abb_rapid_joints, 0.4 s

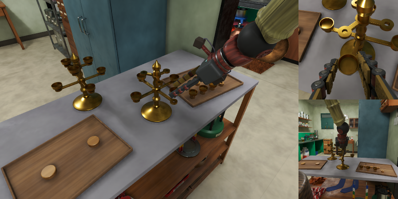R joints 32 -10 64 91 83 30 57, 578 -174 980, 63 19 -75, 30 -96 0, 40. Torso joints 260. Camera 260 233 1348, 59 -51 -63, -67 -74 -2
MoveAbsJ [31.7,-9.8,64.1,91.4,83.1,30.0,57.3], vmax, fine, tool0;
g_MoveTo 39.7;
Set_torso [259.6];

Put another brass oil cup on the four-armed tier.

MoveAbsJ [32.0,-9.2,65.0,90.5,83.6,30.8,55.9], vmax, fine, tool0;
g_MoveTo 30.7;
